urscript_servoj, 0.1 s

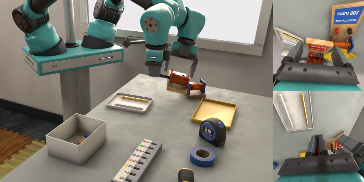R joints -20 63 59 -7 72 -22, 739 -3 115, -19 16 -97, -70 67 25, 8. L joints -10 50 84 -3 39 -28, 729 118 92, 13 -33 -93, 64 75 -18, 86. Camera 1464 -578 450, -75 52 -41, 56 83 3
servoj([-0.3448, 1.0997, 1.0258, -0.1137, 1.2604, -0.3812]) # right
rq_move(232) # right
servoj([-0.1722, 0.8721, 1.4605, -0.0470, 0.6824, -0.4913]) # left
rq_move(22) # left

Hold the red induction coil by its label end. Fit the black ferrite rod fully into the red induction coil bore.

servoj([-0.3446, 1.0973, 1.0281, -0.1116, 1.2557, -0.3819]) # right
rq_move(255) # right
servoj([-0.1687, 0.8778, 1.4656, -0.0426, 0.6711, -0.4982]) # left
